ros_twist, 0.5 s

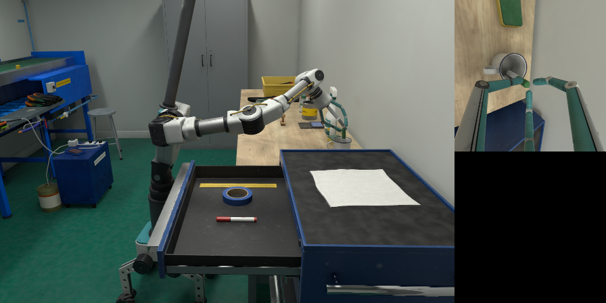R 894 87 149, 66 8 -75, 72 -36 60, 26, tips 0 -26 199, 15 5 197, -15 5 197. Base. Camera 631 -1592 646, -16 92 -35, 99 17 -2

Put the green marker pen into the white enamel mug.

twist: {linear: {x: -0.071, y: -0.013, z: 0.143}, angular: {x: 0.00, y: 0.00, z: 0.00}}
gripper: {position: 0.036}
thumb: {thumb_x: 0.000, thumb_y: 0.000, thumb_z: 0.000}
index: {index_x: 0.014, index_y: 0.013, index_z: 0.004}
middle: {middle_x: -0.013, middle_y: 0.013, middle_z: 0.005}
cmd_vel: {linear: {x: 0.000, y: 0.000}, angular: {z: 0.000}}
